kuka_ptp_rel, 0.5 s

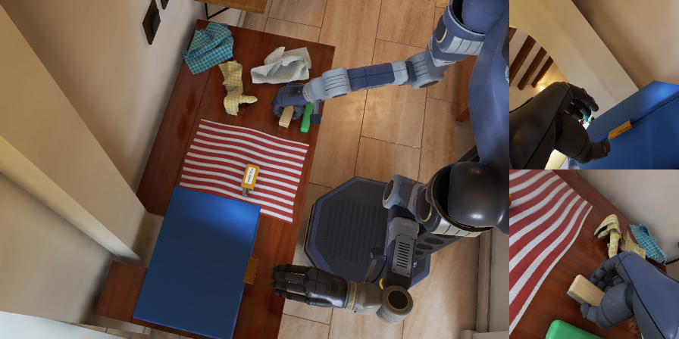R joints 82 17 -110 107 -6 -71 36, 433 -142 22, 0 -1 -100, 100 -6 0, 27, tips 16 25 124, 21 68 125, 4 67 125, -13 66 121, -28 63 110. L joints 98 -19 -15 121 81 -86 -77, 347 367 202, 77 0 -64, -64 0 -77, 50, tips 15 -14 124, 21 -79 126, 4 -80 125, -12 -80 122, -27 -82 109. Torso joints 619. Base. Camera 402 538 1233, 7 -37 -93, -97 -23 2

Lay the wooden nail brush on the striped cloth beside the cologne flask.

R: PTP_REL {A1 -10.85, A2 -5.47, A3 15.06, A4 4.23, A5 -1.15, A6 -7.28, A7 -6.91}
R: GRIP(11.9)
L: GRIP(50.2)
